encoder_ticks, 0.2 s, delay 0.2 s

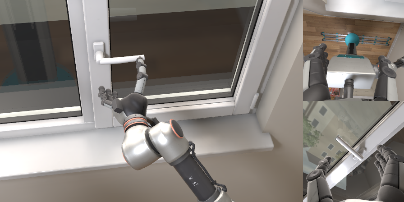R joints 5 67 23 134 -135 54 78, 556 -392 1417, 99 6 -10, -12 65 -75, 114, tips 0 -67 145, 23 65 146, 0 65 146, -23 65 146. L joints 158 9 -112 75 -25 103 -30, 335 -8 1620, 0 0 -100, 0 -100 0, 126, tips 0 76 145, 23 -74 147, 0 -74 147, -23 -74 147. Torso joints 892. Camera -207 -311 2381, 57 -12 -81, -15 -99 4
2111,2815,2313,3571,509,2667,2933,114,0,-67,145,23,65,146,0,65,146,-23,65,146,3843,2151,771,2902,1769,3221,1707,126,0,76,145,23,-74,147,0,-74,147,-23,-74,147,892

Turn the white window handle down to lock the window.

2108,2767,2205,3469,409,2398,2840,114,0,-67,145,23,65,146,0,65,146,-23,65,146,3844,2152,771,2902,1769,3222,1706,126,0,76,145,23,-74,147,0,-74,147,-23,-74,147,892
